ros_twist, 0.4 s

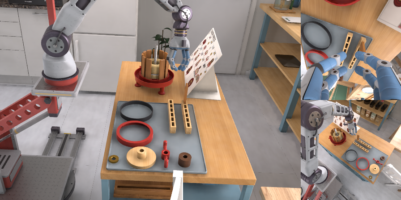R 801 -2 217, 0 -31 -95, 94 33 -11, 17, tips 19 -16 147, 18 17 147, -18 16 147, -18 -16 147. Base. Camera 645 -1350 859, 2 85 -53, 100 1 5

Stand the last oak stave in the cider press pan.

twist: {linear: {x: 0.096, y: -0.093, z: -0.095}, angular: {x: -0.34, y: -0.31, z: -0.67}}
gripper: {position: 0.017}
thumb: {thumb_x: 0.000, thumb_y: 0.000, thumb_z: 0.000}
index: {index_x: 0.000, index_y: 0.000, index_z: 0.000}
middle: {middle_x: 0.000, middle_y: 0.000, middle_z: 0.000}
ring: {ring_x: 0.000, ring_y: 0.000, ring_z: 0.000}
cmd_vel: {linear: {x: 0.000, y: 0.000}, angular: {z: 0.000}}
